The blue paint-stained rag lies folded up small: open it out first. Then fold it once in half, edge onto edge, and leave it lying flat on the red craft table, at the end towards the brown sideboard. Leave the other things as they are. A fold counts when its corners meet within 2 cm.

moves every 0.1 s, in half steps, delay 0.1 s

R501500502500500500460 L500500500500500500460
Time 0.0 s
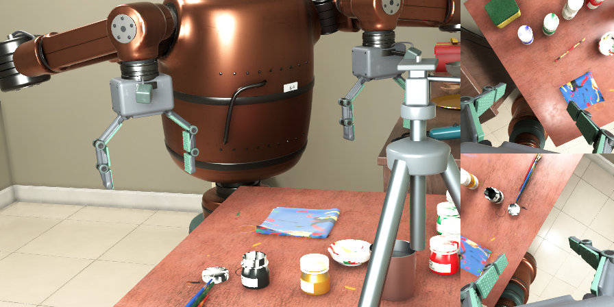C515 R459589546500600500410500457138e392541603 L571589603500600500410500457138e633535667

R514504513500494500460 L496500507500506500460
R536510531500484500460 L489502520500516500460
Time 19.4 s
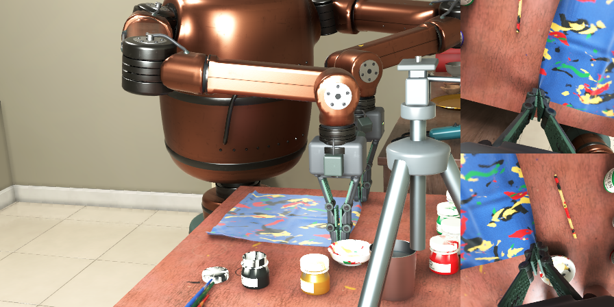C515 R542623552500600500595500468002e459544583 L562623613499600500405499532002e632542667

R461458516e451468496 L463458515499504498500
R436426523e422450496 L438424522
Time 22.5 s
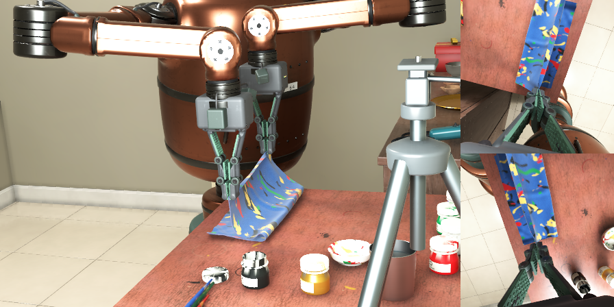C515 R493603570500600500594500466002e407525593 L514598630500600500406500533002e602527644

hold
hold
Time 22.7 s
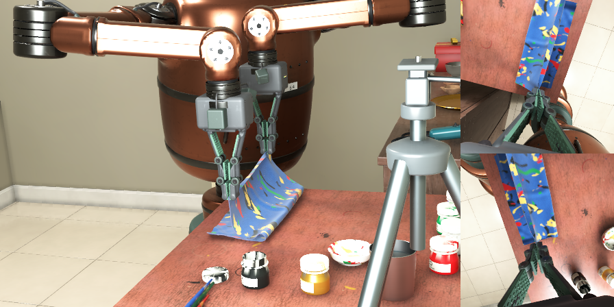C515 R493603570500600500594500466002e407525593 L514598631500600500406500533002e602527644

R504496499 L502498499
R521480494 L510486497
R542460488 L519474492
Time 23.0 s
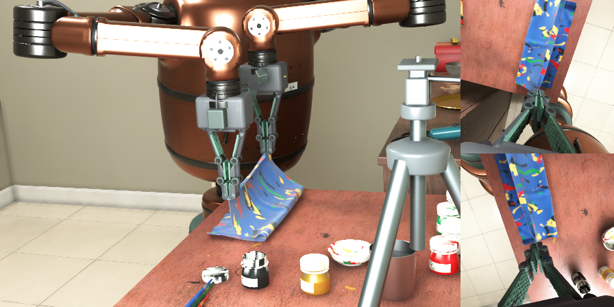C515 R493603570500600500594500466002e407525593 L514598630500600500406500533002e602527644

R565448481 L530466487
R579446477 L535466486
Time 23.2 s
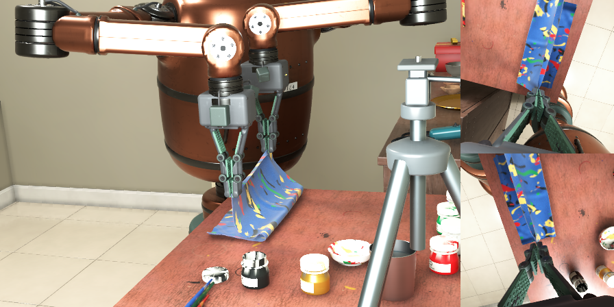C515 R496600569500600500594500466002e411525591 L515596630500600500406500534002e604526645

R579458477 L535472486
R571472479 L530480489
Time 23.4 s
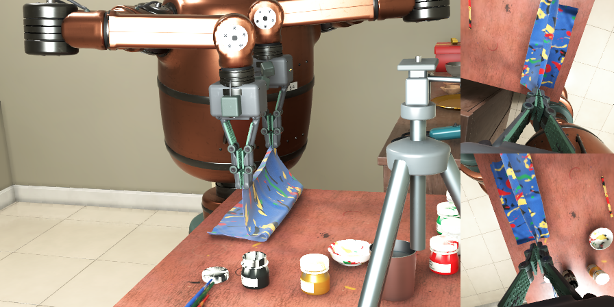C515 R501596567500600500594500466002e414524590 L518594629500600500406500533002e606525646

R550486485 L521488494
R527492492
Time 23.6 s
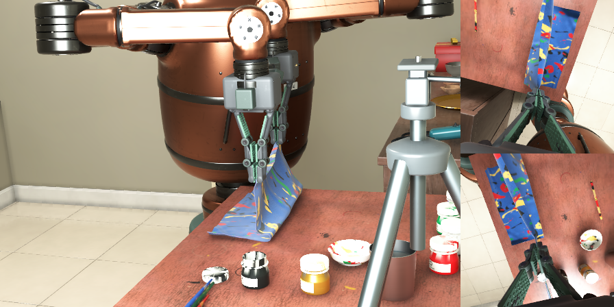C515 R507594566500600501594500466002e420524588 L520592628500600500406500533002e608524647

hold
hold
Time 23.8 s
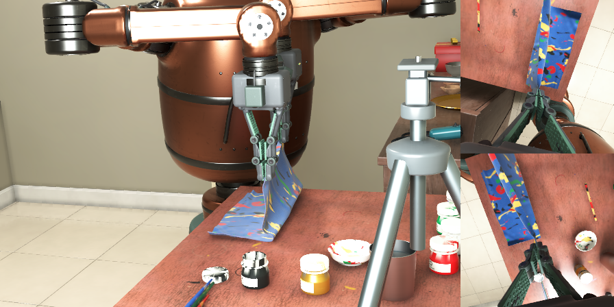C515 R511593565500600500594500466002e424525586 L522591627500600500406500533002e609523648

L500500500
hold
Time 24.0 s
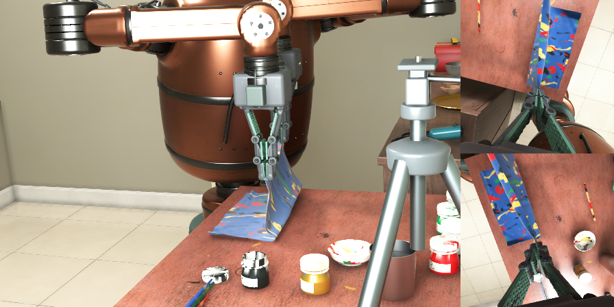C515 R511593564500600500594500466002e424525586 L522591627500600500406500533002e609523648

hold
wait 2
R479516508 L481508508
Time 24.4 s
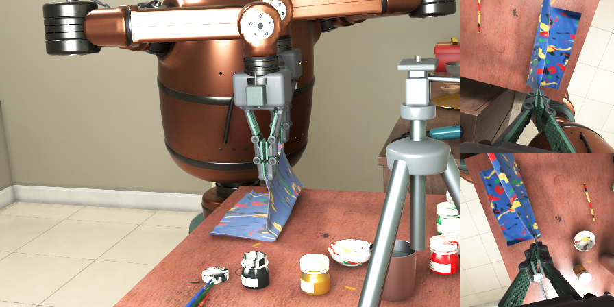C515 R511593564500600500594500466002e424525586 L522591627500600500406500533002e609523648

R458536514 L462520513
R436560523 L442540521
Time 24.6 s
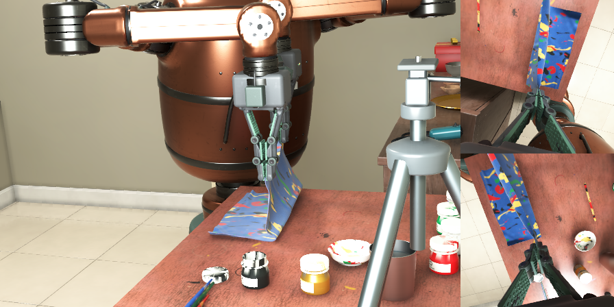C515 R510594565500600500594500466002e423525587 L521592628500600500406500533002e609523648

R424574526 L430556525
R422580527e431514528 L432574524
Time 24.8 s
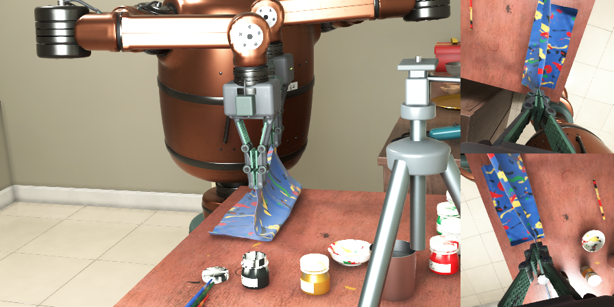C515 R504599567500600500594500466002e419526588 L516595629501600500406500533002e605525645

R426578524e436512529 L442584523
R435570521e448516523 L456588519
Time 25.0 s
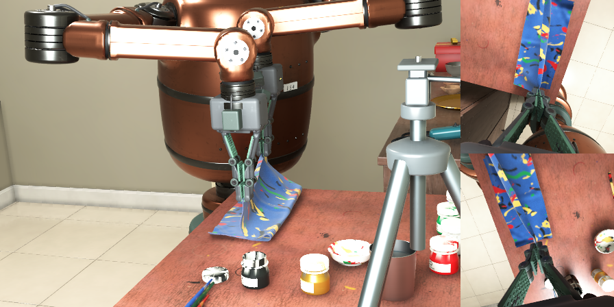C515 R498605569500600500594500466002e413528590 L510601631501600500406501533002e600528642

R448560515e458516521 L468582513
R467540510 L483558507
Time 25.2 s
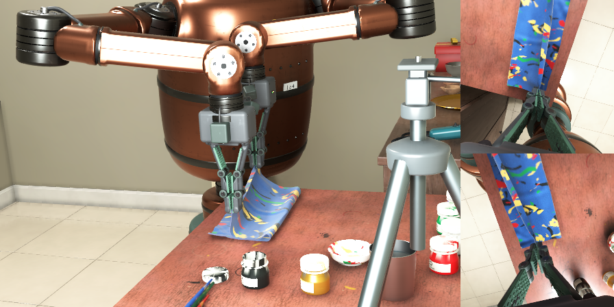C515 R493611570500600500594500466002e408529592 L507608633501600500406501533002e596532641

R483518505
L497510505
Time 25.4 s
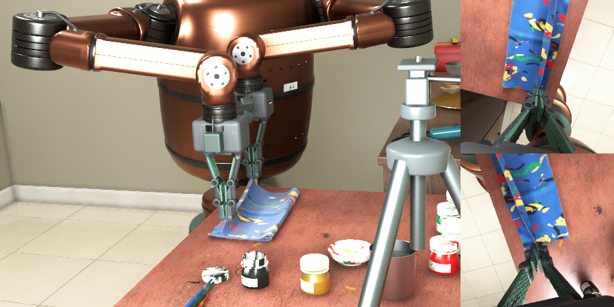C515 R490614571500600500594500466002e405530594 L506613633501600500406500533002e594536640

hold
R500502500
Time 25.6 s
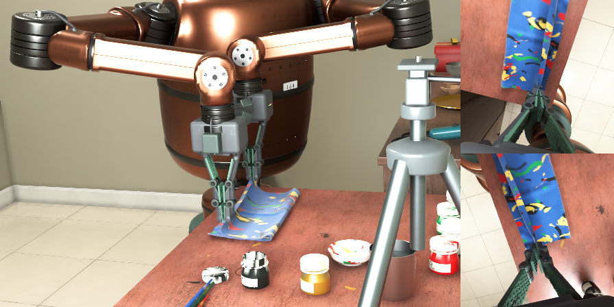C515 R490615571500600500594500466002e405530594 L505614633500600500406500533002e594537640

L500500500
hold
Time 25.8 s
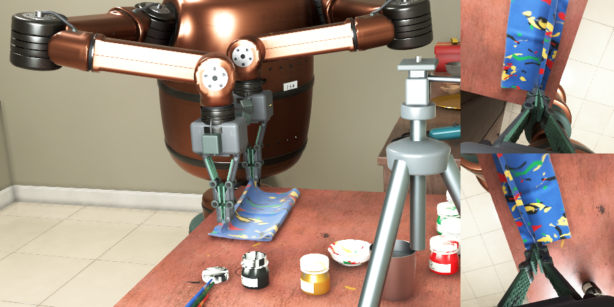C515 R490615571500600500594500466002e405530594 L505614633500600500406500533002e594537640

hold
R487512506500496500500 L497516503
R474526512500492500500 L492532507
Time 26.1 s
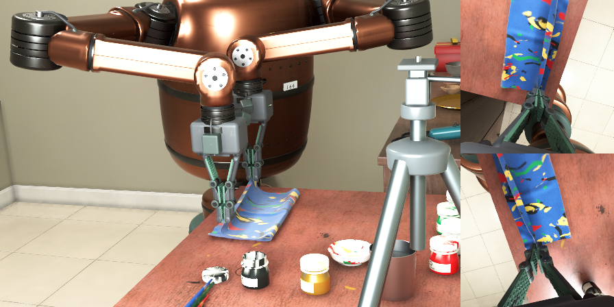C515 R490615571500600500594500466002e405530594 L505614633500600500406500533002e594537640

R465536514500492500500 L488544508
R466536512500494500524 L488544508500500500524
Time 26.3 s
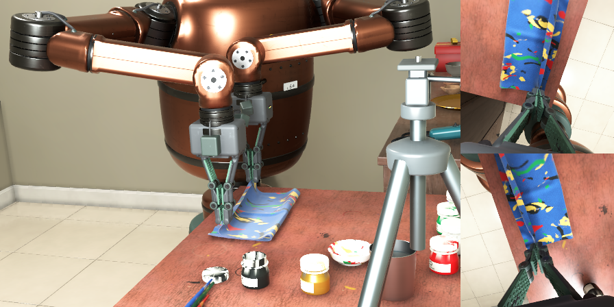C515 R487617572500600500595500469002e402531595 L505617634500600500406500533002e593540640

R476526509 L491530505
hold
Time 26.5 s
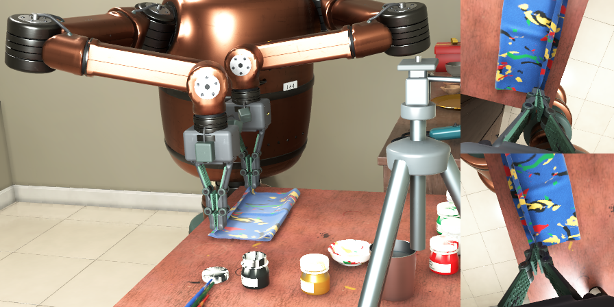C515 R485619573500600500595500470004e401531596 L504619634500600500406500534002e592541640

R495504504
hold
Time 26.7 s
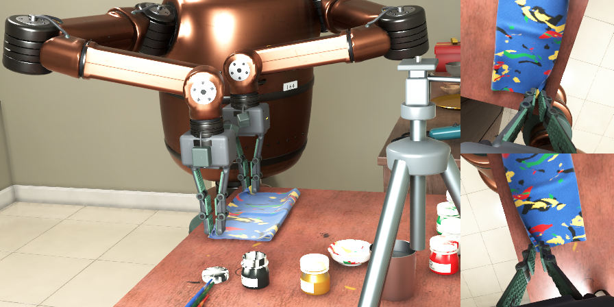C515 R484621573500600500596500470016e400532597 L503621634500600500406500534013e592542640

hold
R498496501 L501496502
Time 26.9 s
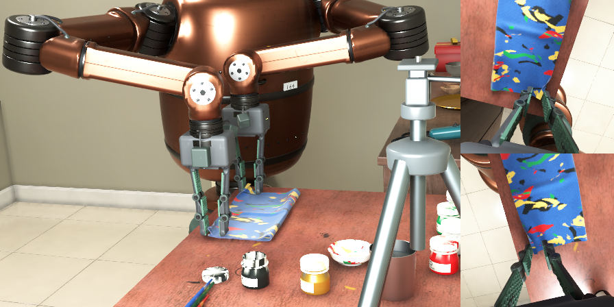C515 R484621573500600500596500470026e400532597 L503622634500600500406500533026e592543640

R496478501 L497478503
R496454501 L497456503
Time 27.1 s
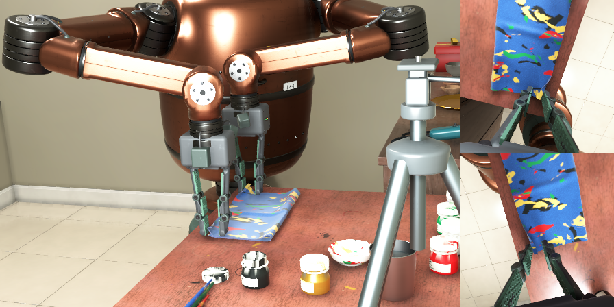C515 R483621573500600501596500470026e400532597 L503621634500600500406500533026e592543640

R506426498 L506426498
R523408493500500500540 L522408496500500500540
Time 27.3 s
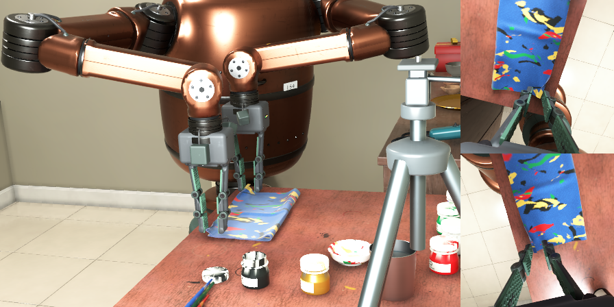C515 R483619574500600501596500470026e399530597 L503619634500600500406500533026e592541640

R549404482500500500540 L552404491500500500540
R572412469500500500540 L576412490500500500540
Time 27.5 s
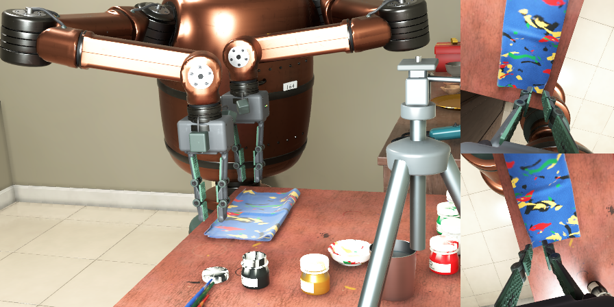C515 R484612573500600500595500470026e399527597 L504612634500600500406500533027e593537640

R585432456500500500537 L597434490500500500536
R588450453e585496456 L598452492
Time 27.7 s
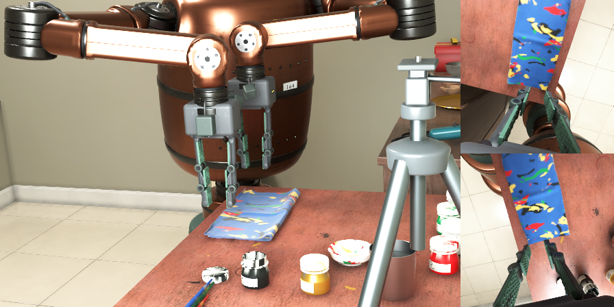C515 R489605571500600500595500470039e403526595 L509605633500600500406500533041e598532642

R565472464e566496468 L574474495e567478537
L541488498
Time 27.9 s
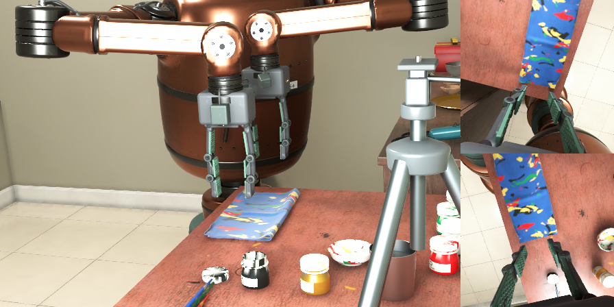C515 R496600567500600500595500470057e410525592 L517600633500600499406500533058e606529646

hold
hold
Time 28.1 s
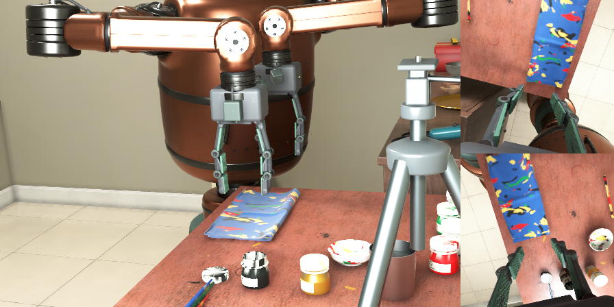C515 R500599565500600501595500470068e414525590 L522599632499600500406499533069e610528648

hold
hold
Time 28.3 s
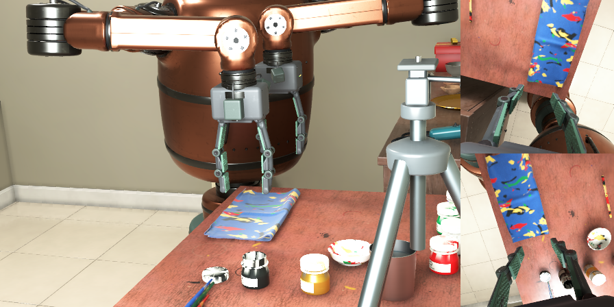C515 R500598565500600500595500470068e414525590 L522599632500600500406500534069e610527648

hold
hold
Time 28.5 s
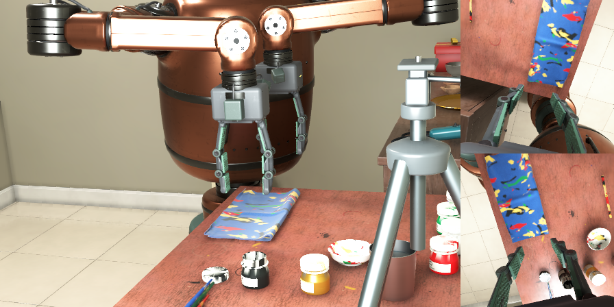C515 R500598565500600500595500470068e414525590 L522599632500600500406500533069e610527648

hold
hold
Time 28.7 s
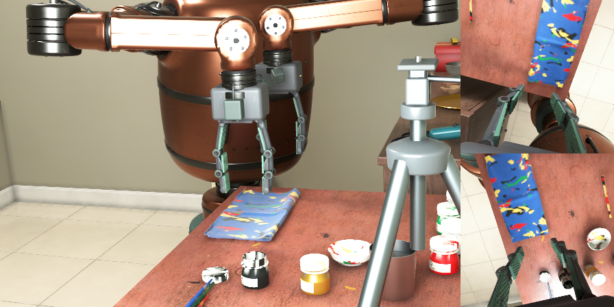C515 R500598565500600500595500470068e414525590 L522599632500600500406500533069e610527648

hold
hold
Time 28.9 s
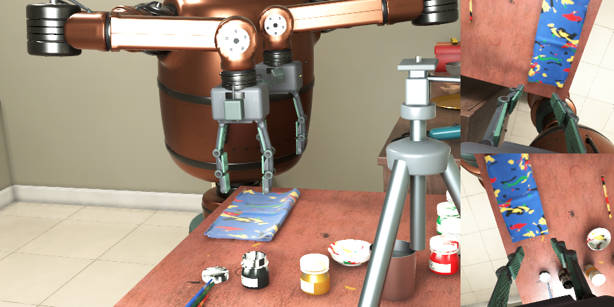C515 R500598565500600500595500470068e414525590 L522599632500600500406500533069e610527648

hold
hold
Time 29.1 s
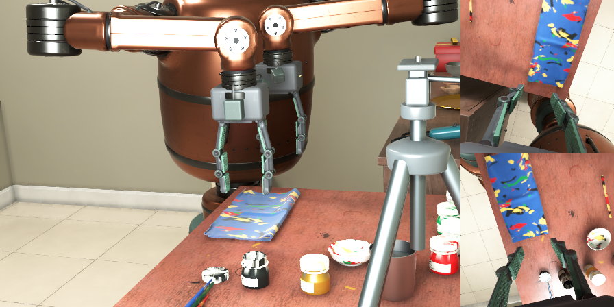C515 R500598565500600500595500470068e414525590 L522599632500600500406500533069e610527648

hold
hold
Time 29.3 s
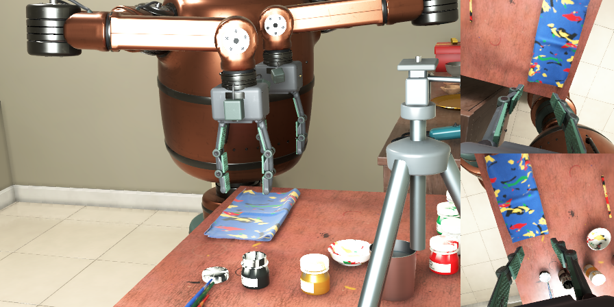C515 R500598565500600500595500470068e414525590 L522599632500600500406500533069e610527648

done
